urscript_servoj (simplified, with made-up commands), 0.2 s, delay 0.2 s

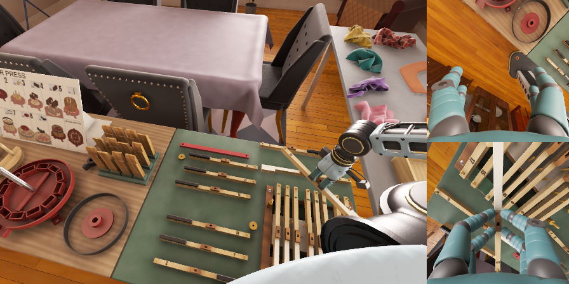R joints 55 105 -97 118 76 -50 -80, 262 -471 125, 1 -1 -100, -13 99 -1, 6, tips 19 -11 131, 19 12 131, -19 12 131, -19 -11 131. L joints 114 98 -99 123 -85 104 -64, 339 407 371, 0 0 -100, 0 -100 0, 112, tips 19 66 131, 19 -66 131, -19 -66 131, -19 66 131. Torso joints 836. Base. Camera 120 -31 728, 56 -25 -79, -41 -91 0
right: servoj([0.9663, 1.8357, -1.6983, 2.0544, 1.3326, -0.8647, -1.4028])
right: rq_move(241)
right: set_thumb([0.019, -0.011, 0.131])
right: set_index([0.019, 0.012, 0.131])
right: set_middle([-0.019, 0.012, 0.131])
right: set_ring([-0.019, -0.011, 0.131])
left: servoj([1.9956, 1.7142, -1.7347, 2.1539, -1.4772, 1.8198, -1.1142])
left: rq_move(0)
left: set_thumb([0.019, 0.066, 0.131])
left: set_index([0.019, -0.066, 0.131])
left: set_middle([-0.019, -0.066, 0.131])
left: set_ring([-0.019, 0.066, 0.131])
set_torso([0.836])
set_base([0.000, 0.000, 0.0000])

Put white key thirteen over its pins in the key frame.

right: servoj([0.9170, 2.0761, -1.8997, 2.3258, 1.0796, -0.7187, -0.7076])
right: rq_move(255)
right: set_thumb([0.019, -0.004, 0.128])
right: set_index([0.019, 0.004, 0.127])
right: set_middle([-0.019, 0.001, 0.126])
right: set_ring([-0.019, -0.003, 0.127])
left: servoj([1.9952, 1.7153, -1.7353, 2.1551, -1.4783, 1.8183, -1.1144])
set_base([0.000, 0.000, -0.0001])
